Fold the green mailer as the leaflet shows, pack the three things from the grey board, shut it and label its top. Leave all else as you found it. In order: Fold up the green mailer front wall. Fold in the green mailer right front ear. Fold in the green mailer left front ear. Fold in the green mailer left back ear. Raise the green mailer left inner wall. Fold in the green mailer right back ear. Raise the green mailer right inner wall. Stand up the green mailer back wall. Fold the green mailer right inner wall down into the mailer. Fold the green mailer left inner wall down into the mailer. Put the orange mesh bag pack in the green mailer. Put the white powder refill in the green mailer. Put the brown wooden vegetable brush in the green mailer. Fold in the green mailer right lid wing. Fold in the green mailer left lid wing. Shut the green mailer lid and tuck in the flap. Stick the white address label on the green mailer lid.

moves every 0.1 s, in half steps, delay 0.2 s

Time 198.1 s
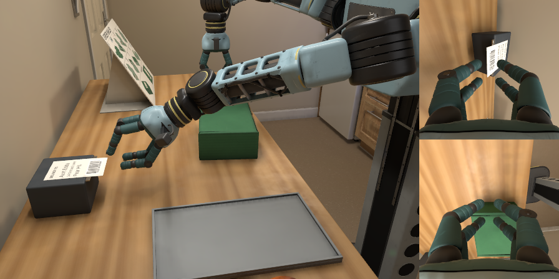C526 R501573514500600500600500501015t519485631i519516631m481515631r481485631e545512577 L449584409417556492445417494024t519520631i519480631m481480631r481520631e560528381

R502498496
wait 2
R503500501
hold
L487510499500498500500t500497499i500504499m500504499r500496499
L460530500500496500500t500494498i500509497m500509497r500491497
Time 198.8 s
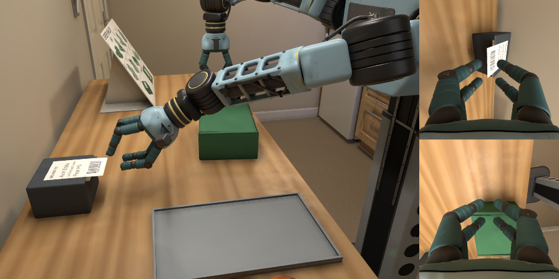C526 R501573513500600500600500501015t519485631i519516631m481515631r481485631e545512576 L449584409417556492445417494024t519520631i519480631m481480631r481520631e560528381

L443536500500494500500t500498499i500502499m500503499r500497499
L445524499t500496499i500506498m500507498r500493498
L464506499t500501501i500499501m500500501r500500501
L485496498t500496499i500506498m500506498r500494498
L499496498t500502501i500496501m500497501r500503501
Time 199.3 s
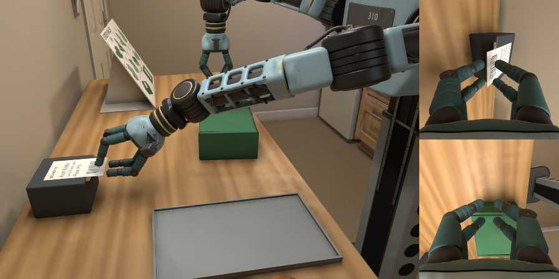C526 R501574514500600500600500501015t519485631i519516631m481515631r481485631e545512576 L440589409418556490444417493016t519517630i519485629m481485630r481515630e554533390

Lt500501501i500497502r500504502
Lt500498501i500500502m500501502r500500502
Lm500502501
Lt500495500i500504500r500496500
Lt500495500i500505500m500504500r500495500
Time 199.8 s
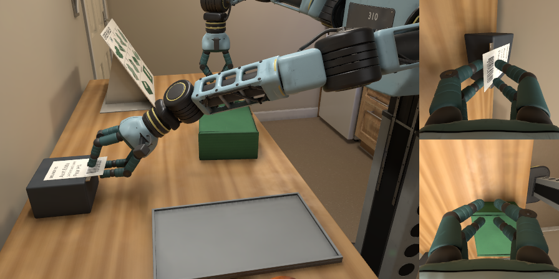C526 R501574514500600500600500501015t519485631i519516631m481515631r481485631e545512576 L438589408418556490445417492016t519516631i519484631m481486630r481515631e553534392

Lt500496500m500504500r500495500
Lt500495500i500504500m500504500r500495500
Lt500495500i500505500m500504500r500495500
Lt500495500m500505500r500495500
L503494501t500501500i500505500m500502500r500500499
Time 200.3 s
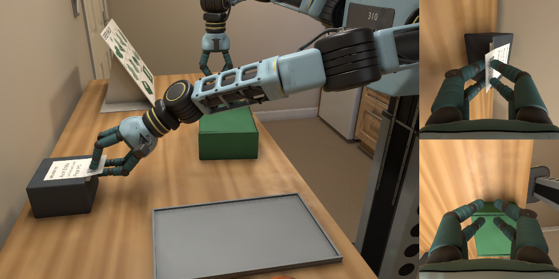C526 R501574514500600500600500501015t519485631i519516631m481515631r481485631e545512576 L438589408418556490445417493003t519509631i519490631m481491631r481509631e553534392

L502484499t500497498i500505497m500506497r500494497
L499462498t500492496i500511494m500511494r500488494
L494436499t500488494i500514492m500515492r500483492
L492410498
L492392498t500491495e500450507
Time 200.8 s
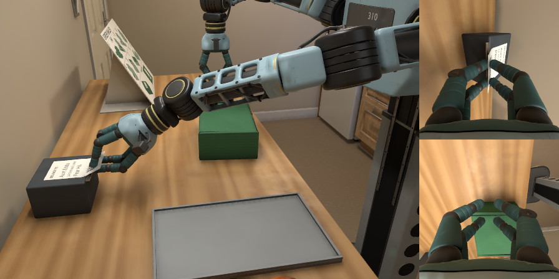C526 R501574514500600500600500501015t519485631i519516631m481515631r481485631e545512576 L438586408418556490445417493000t519507631i519494631m481494631r481507631e553532392

L495394510t500491496r500486493
L503410531499502498500
L523438554
L546464575500504496500
L565484587
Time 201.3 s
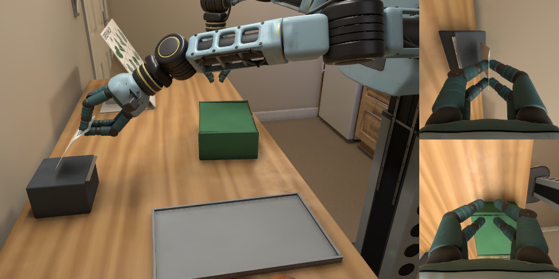C526 R501574514500600500600500501015t519485631i519516631m481515631r481485631e545512576 L436565410418556490444417493000t519506630i519494630m481494630r481505631e553522392

L574494590501504497500
L577500591501504497500
L579500590502504496500e504478502
L582502588501504494500e503476508
L585504586501504494500
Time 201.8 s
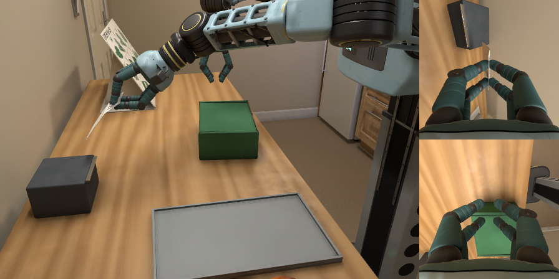C526 R501574514500600500600500501015t519485631i519516631m481515631r481485631e545512576 L449561429419558492442418495000t519506630i519494630m481494630r481505631e556515390

L588504582500504496500
L589506581501504497500
L590506578501504497500
L592506577501504494500e495486522
L593506576501504494500e494484528
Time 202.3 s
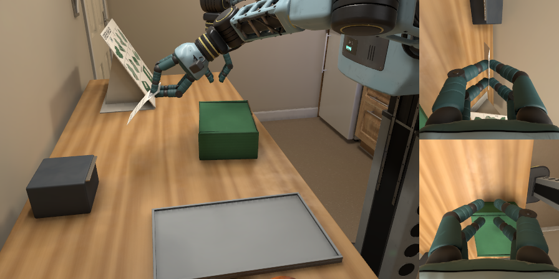C526 R501574514500600500600500501015t519485631i519516631m481515631r481485631e545512576 L467561448420560494440420496000t519506630i519494630m481494630r481505631e556511392

L595508575e492486531
L596508572501504497500e489492535
L596508572501504497500e488492541
L596508572501504494500e488492548
L596508572501504494500e488494555
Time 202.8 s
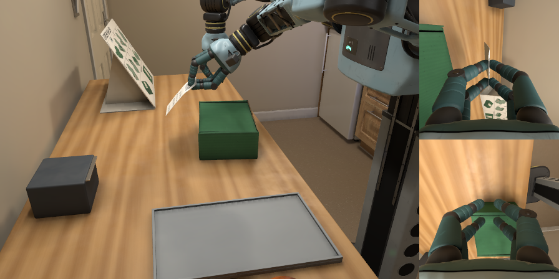C526 R501574514500600500600500501015t519485631i519516631m481515631r481485631e545512576 L488563465422562496438422497000t519506630i519494630m481494630r481505631e555507398

L578506559
L545504533
hold
L504500500
hold
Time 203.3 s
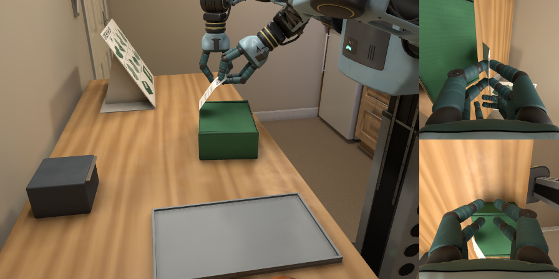C526 R501574514500600500600500501015t519485631i519516631m481515631r481485631e545512576 L506564480423564498436423499000t519506630i519494630m481494630r481505631e553506408

hold
hold
hold
L503498498
hold
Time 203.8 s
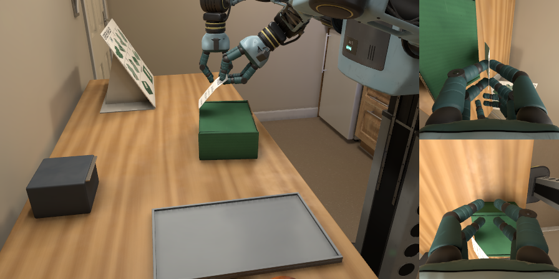C526 R501574514500600500600500501015t519485631i519516631m481515631r481485631e545512576 L506564480423564499436423499000t519506630i519494630m481494630r481505631e553506408

hold
L511516498
L518532498
L519538500
L516532499
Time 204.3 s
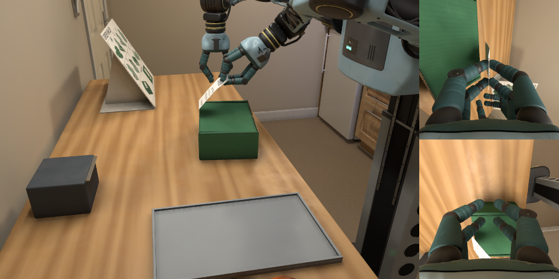C526 R501574514500600500600500501015t519485631i519516631m481515631r481485631e545512576 L507566480423564499436423499000t519506630i519494630m481494630r481505631e553506408

L521528499
R502500492 L528530499
R497506466 L533534500
R493514433 L532538498
R489520412 L529540498e495512518
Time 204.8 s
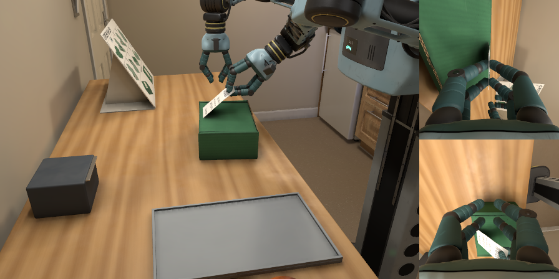C526 R501574513500600500600500501015t519485631i519516631m481515631r481485631e545512576 L512574480423564499436423499000t519506630i519494630m481494630r481505631e551510410

R489524405 L524538497e495512515
R489524405 L518532498
R489524408498498501500 L514526500
R493536414 L510516501
R498548426
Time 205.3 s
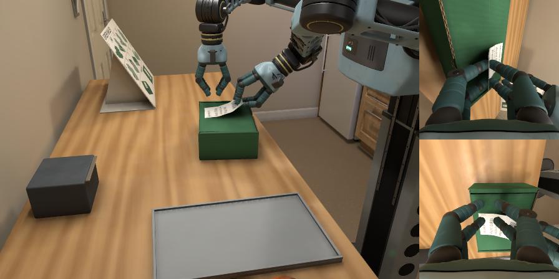C526 R498579494501600501600499501015t519485631i519516631m481515631r481485631e536513561 L517582480423564499436423499000t519506630i519494630m481494630r481505631e550513413

R500548452
R502538477
R502524496
R503522501 Lt500494497i500510495m500511494r500489494
L502500499t500498499i500503498m500504498r500496498
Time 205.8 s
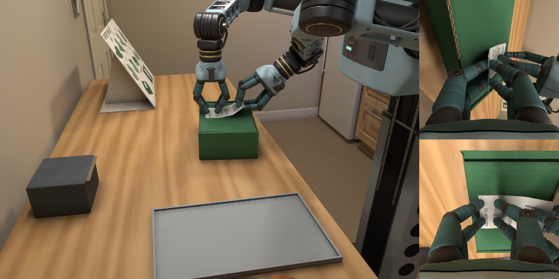C526 R497587482500600500600500502015t519485631i519516631m481515631r481486631e532517548 L517584480423564499436423499000t519506630i519494630m481494630r481505631e549514414

Rm500501500r500498501 Lt500501500i500499500m500499500r500501500
Rt500499501 Lt500503500i500497500m500497500r500503500
Lt500505500i500495500m500495500r500505500
Rr500497501 Lt500507500i500492500m500493500r500508500
Li500492500
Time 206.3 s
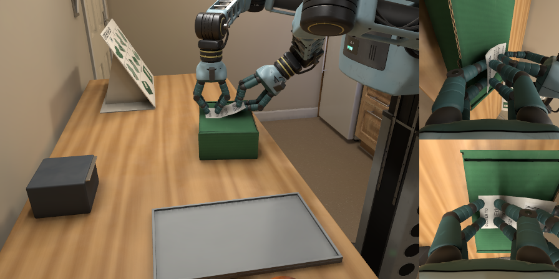C526 R497587482499600500600501502015t519485630i519516631m481515631r481486630e532517548 L518584480423564499436423499000t519508630i519492630m481491631r481508631e549514413

Rt500499502r500496502 Li500493500m500497500r500504500
L503498498501498497500t500504500i500492500m500496500r500504500
L515494498500498486500
Rt500498502i500499500r500495502 L532490498499500472500t500505500i500492499m500496500r500504500
L559482500500500462500i500493499m500497500
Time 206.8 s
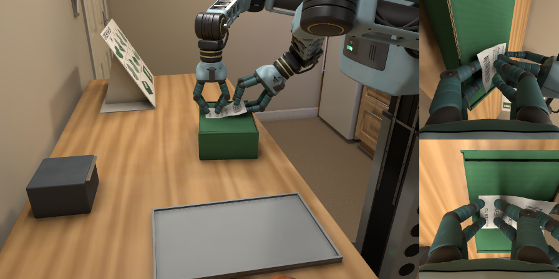C526 R497587482499600500600501502015t519486631i519516631m481516631r481486630e532517548 L518584480424565499435424498017t519515630i519482631m481485631r481515631e549514413

Rt500495502r500493502 L575478495502500458500t500506500i500489499m500494500r500506500
Rt500494502i500497500 L560470464504502462500i500489499
Rt500493502m500499500 L530468429507502470500i500494500
Rt500493502r500494502 L505470404509504473500t500501501i500502501
Rt500493502r500494502 L493472396510504475500i500505501r500501500e563498365
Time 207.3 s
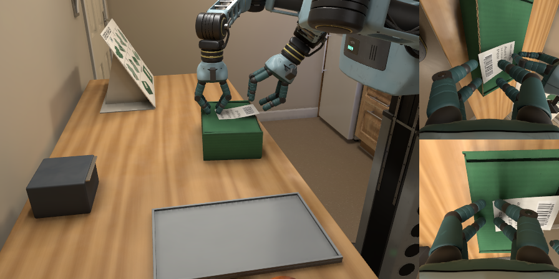C526 R498587481500600500600500502013t518487631i519516631m481516631r481486631e532517548 L530580477444583500417444498034t519522630i519472630m481478631r481521631e551513406

Ri500498500m500500501 L484476394510504475500e575502372
Rt500492503r500494503 L478478395511504476500i500503500
Ri500498500m500501501 L476480395511504476500
Rr500494503 L477482401509504477500
Rt500491502 L483488433
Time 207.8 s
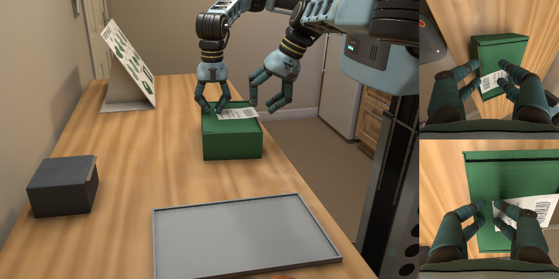C526 R498587481500600500600501502013t518486631i519515631m481515631r481485631e532517548 L528574454461591510408461497031t519523631i519476631m481477631r481523631e565513377

Rr500493502 L490494469502502492500
hold
Rt500491502
Rt500491503i500501501r500493503
Rm500502501
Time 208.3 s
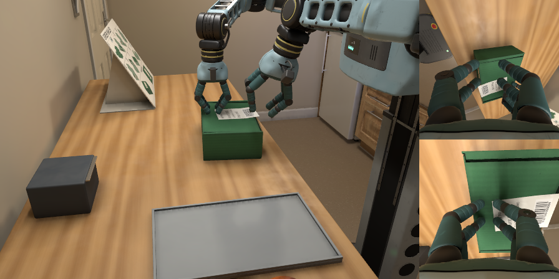C526 R498587481499600499600501502013t518485631i519514631m481515631r481485631e532517548 L526572443469594514405469498030t519523631i519476631m481477631r481523631e575516366

hold
L496502500
Rt500491503i500502500m500503501r500492503 L492504503
Rm500503500 L492504503
Ri500503500
Rt500490503 L496502500
hold
Rr500491503
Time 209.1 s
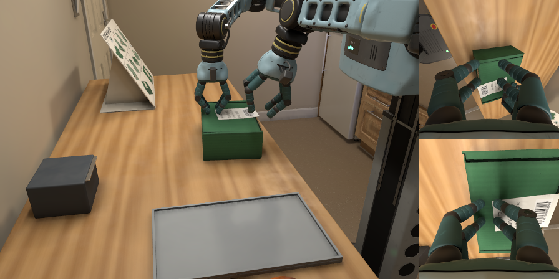C526 R498587481499600500600501502014t519485631i519515631m481516631r481485631e532517548 L526572443469594513405469498030t519523631i519476631m481477631r481523631e575516367

hold
R497508502t500489503
R498492504m500500501
R496478509m500499500
R497466518t500490501i500503500m500502500r500490501 L499500503t500502499i500499500m500498500r500502500
R512468533488500500500t500492498i500512500m500511499r500491498 L508502528496498505500
R525482550472498501500t500496498i500511500m500511500r500494498 L513506558495496510500t500502500r500502500
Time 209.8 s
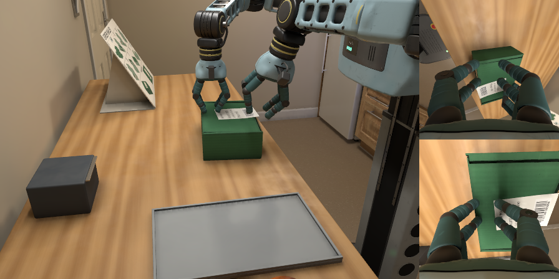C526 R497585482500600500600500502025t518475634i519517631m481517631r481478634e532516549 L524573442470594513405470498030t519523631i519476631m481477631r481523631e575517367

R533494562459498502500t500500498r500498498e541512621 L512512582491496513500i500499500
R533500567453498501500e556524628 L509516592491496513500
R532502565453498501500 L509518592491496513500
R531504561455498500500 L509518589492496514500e440484595
R528514556455498500500 L512520585492496514500
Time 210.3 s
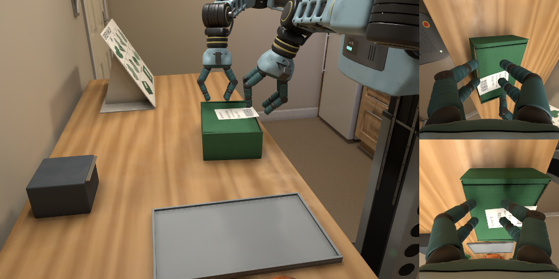C526 R502582493499597475600502503040t519471631i519527631m481527631r481472631e539517569 L526575457462592507407462497034t519525631i519475631m481475631r481525631e565514377

R528526551455498500500 L510524583492496514500
R518536536467498500500 L509540570492496514500
R509538518 L507558555494496513500
R504536502 L505558530496498509500
R502530496 L503544508
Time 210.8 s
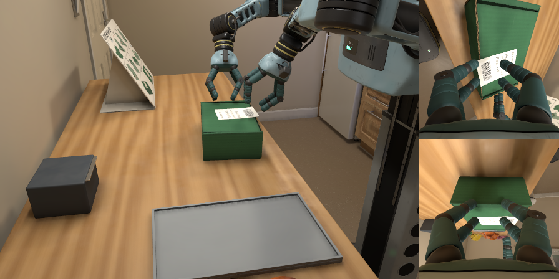C526 R507586504499584446600504504040t519472631i519528631m481528631r481472631e556527591 L527581476453588500412453497034t519525631i519475631m481475631r481525631e553512400

R502518496 L503524498
L503510498
hold
hold
Rm500502501
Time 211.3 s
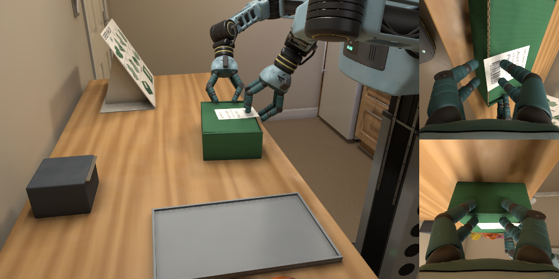C526 R507590504499583445600504504040t519472631i519528631m481527631r481471631e556529591 L528589478450587498414450497034t519525631i519475631m481475631r481525631e550517407

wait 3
L502498496
L504498495
hold
hold
Rm500502502
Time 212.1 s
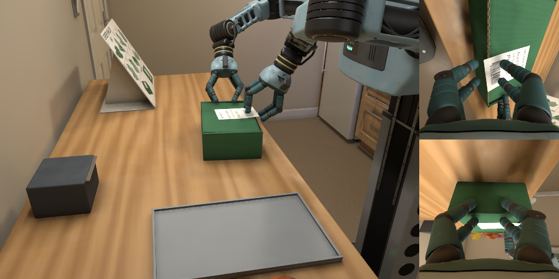C526 R507590504499583444600504504040t519472631i519528631m481527631r481472631e556529591 L528589478450587499413450497034t519525631i519475631m481475631r481525631e550517406

hold
L499500498
L492500498
Rm500503501 L482502497500502500500
L481500496
L485498498
Rm500503501 L493492500
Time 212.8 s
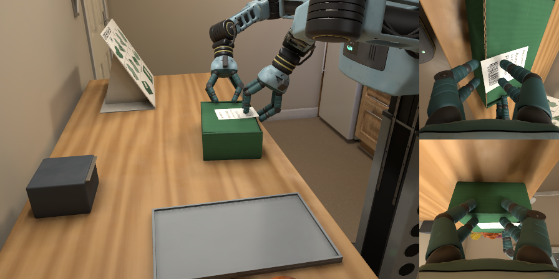C526 R507590504499583444600503504040t519472631i519528631m481527631r481472631e556529591 L526589478450587499413450498034t519525631i519475631m481475631r481525631e550517406

L497488499
L499484498
Rm500504502 L499484498
L499486498
L496488498
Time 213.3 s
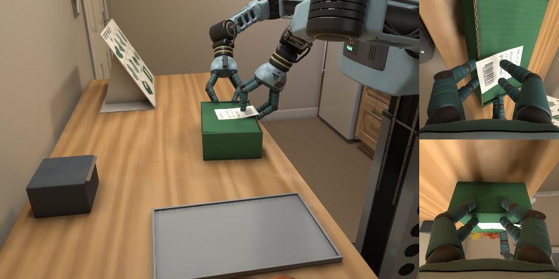C526 R507590504499583444600504504040t519472631i519528631m481528631r481472631e556529591 L525587478450587499413450498034t519525631i519475631m481475631r481525631e550516405

hold
Rm500504501
hold
hold
Lt500497499i500503499m500503499r500497499
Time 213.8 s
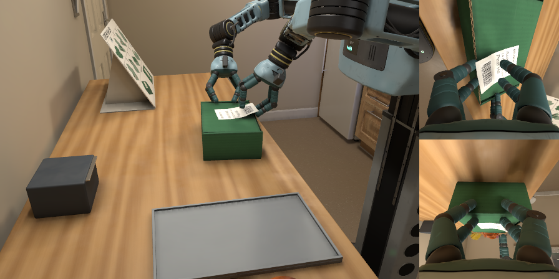C526 R507590504499583444600503504040t519472631i519528631m481528631r481472631e556529591 L524585477450587499413450498034t519525631i519475631m481475631r481525631e551515405

Rm500504501 L499498498t500494498i500508498m500508498r500492498
Lt500495500i500505500m500504500r500495500
L499500498i500500501m500500501
Lt500498500i500505499m500503500r500497500
Rm500505502 Lt500494499i500510498m500509498r500491498
Lt500493498i500512497m500512497r500490497
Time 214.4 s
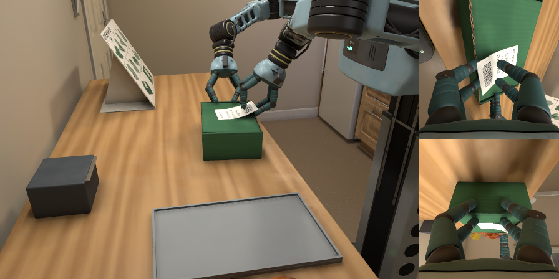C526 R507590504499583444600504504040t519472631i519528631m481528631r481472631e556529591 L524585477450587499413450498025t519520631i519479631m481479630r481520630e551515405

Lr500491497
L502500499t500501501i500498502m500498502r500503502
Rr500499501 Lt500500501i500499501m500499501r500501501
L504502500t500499502i500499503m500499503r500502503
Rm500505501 L506502498t500497501i500502502m500502502r500498502
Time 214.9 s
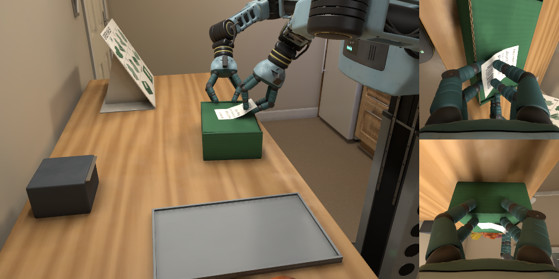C526 R507590504499583444600503504040t519472631i519528631m481528631r481472631e556529591 L524585477450587499413450498009t519514629i519489629m481489628r481511628e551515405

L506504498t500496500i500502501m500502501r500498501
Rr500499500 L506504498t500495500i500505500m500504500r500496500
L506504498t500495500i500506500m500506500r500495500
L506502498t500496500r500495500e500494504
Lt500495500i500505500m500505500r500495500
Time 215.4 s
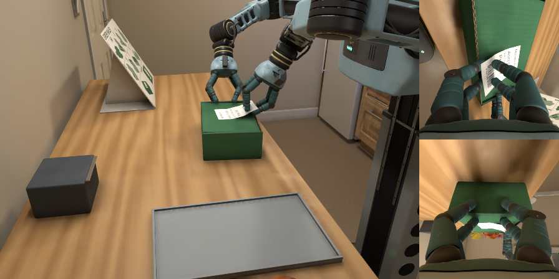C526 R507590504499583444600504504040t519472631i519528631m481528631r481472631e556529591 L525586478450587499413450498006t519511631i519489631m481489631r481511631e550516405

Rr500498500 Lt500497499i500504498m500503498r500497498
Lt500494497i500510494m500509495r500490495
Lt500491495i500516491m500514492r500484492
Li500517491m500514493r500483492
Lt500491495i500515492
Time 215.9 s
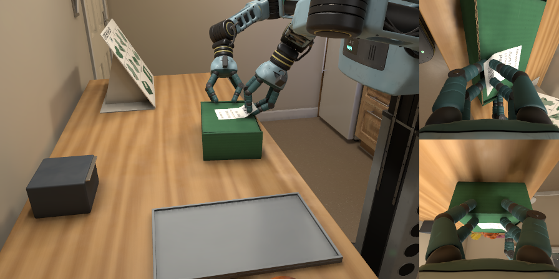C526 R507590504499583444600503504040t519472631i519528631m481528631r481472631e556529591 L525586477450586499414450498000t519507631i519492631m481493631r481509631e550515405

Rr500497501 L502494499m500512494
L497486499
L492480498
L487478499
Rm500504502 L483474499
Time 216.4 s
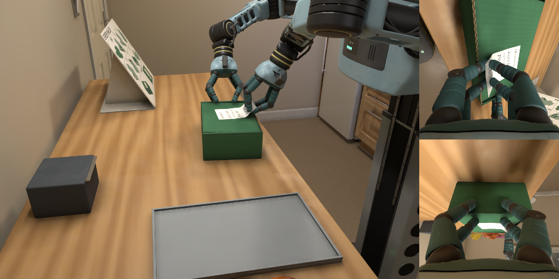C526 R507590504499583444600503504040t519472631i519528631m481528631r481473631e556529591 L525585477450586499414450498000t519506630i519494630m481495630r481507631e551514405

L476472499
Rr500497501 L476470499
Rr500497501 L477472501
L479474501
L482476502
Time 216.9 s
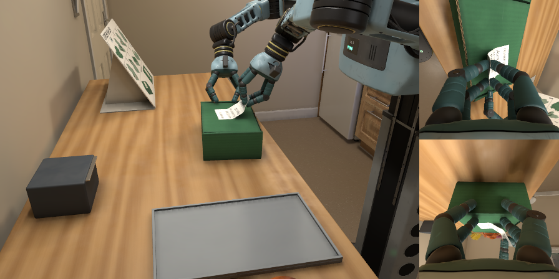C526 R507590504499583444600503504040t519472631i519528631m481527631r481472631e556529591 L521579477450587499413450498000t519506630i519494630m481495630r481507631e552512404

L487482501
L496488500
R504512495m500505501
Rr500496501
hold
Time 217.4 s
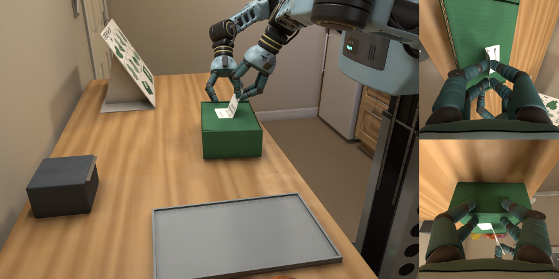C526 R507590504499583444600503504040t519472631i519528631m481528631r481473631e557529592 L517575477450587499413450498000t519506630i519494630m481495630r481507631e552511403

L502496499t500490495i500515492m500514493r500482490
R504516495503502501500 L496498500499500498500t500486493i500520489m500519490r500477486
R504520495 L490498499500500496500i500521488m500519489r500477485
R506522494 L485496498500500493500m500520489
R503524493504502500500r500497500 L483496496502500492500r500477485
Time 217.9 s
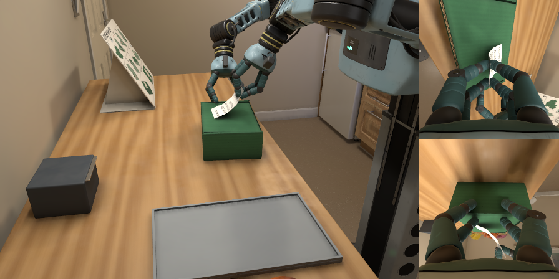C526 R507590504499583444600504503040t519472631i519528631m481528631r481472631e557529592 L517574477450587499413450498000t519506630i519495630m481495630r481506631e552511404

Rm500506502 L482494497502500492500
L483494496500500493500
Rm500507503r500499501 L486494497
L489494498
L494494499
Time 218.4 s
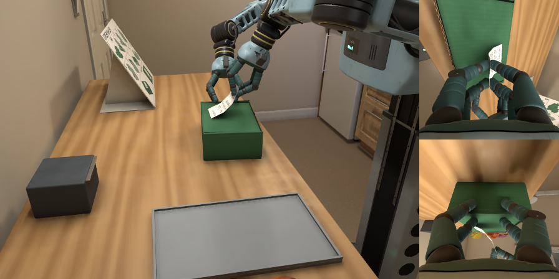C526 R508590504498582444600504503040t519472631i519528631m481527630r481470631e557529592 L514573477455590499410455498000t519506630i519495630m481495630r481506630e552512404

Rm500507503r500499501 L499494498
hold
Rm500507503r500500501 L501496497
hold
Rm500507503
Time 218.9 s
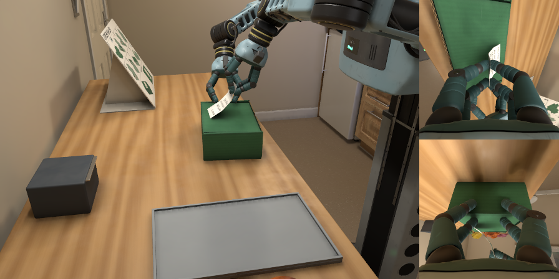C526 R507590504498582443600504502040t519472631i519528631m481528631r481471631e557529592 L513572477456590499410456498000t519506630i519495630m481495630r481506630e552511404

hold
Rr500500501
hold
hold
hold
